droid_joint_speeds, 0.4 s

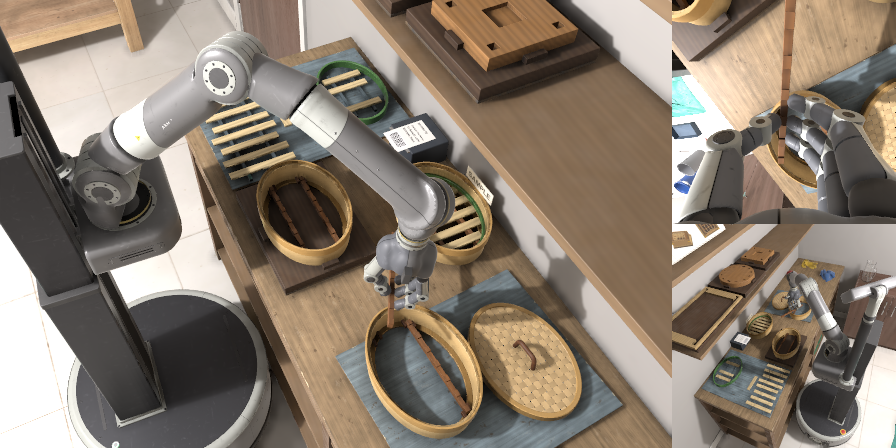R joints 21 42 -28 81 -6 81 -47, 524 -381 975, -11 5 -99, 89 -44 -12, 6, tips 0 -16 175, 30 13 178, 0 13 178, -30 13 177. Torso joints 752. Base. Camera 148 -1014 2134, 23 57 -79, 93 -37 0

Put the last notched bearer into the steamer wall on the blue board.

[0.53, 0.42, 0.17, -0.70, -0.18, 0.16, -1.10, 1.00, 0.000, 0.000, 0.000, 0.000, 0.000, 0.000, 0.000, 0.000, 0.000, 0.000, 0.000, 0.000, 0.000, 0.000, 0.000, 0.000]
